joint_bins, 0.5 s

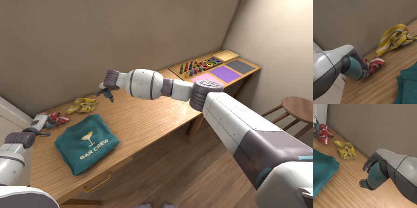R joints 75 4 -86 82 41 -57 43, 660 324 981, 6 5 -100, 73 68 8, 36, tips 21 30 154, 30 86 155, 6 86 154. L joints -13 47 17 89 28 -23 24, 539 743 836, 39 15 -91, -84 -34 -42, 0, tips 22 -48 154, 32 -61 155, 7 -59 154. Torso joints 570. Base. Head 0 49. Camera 103 0 1547, 66 0 -75, 0 -100 0

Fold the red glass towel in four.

129 128 129 129 128 127 128 76 128 128 128 128 128 128 128 128 128 112 146 143 149 142 115 137 0 128 128 128 128 128 128 128 128 128 127 128 128 128 128 128
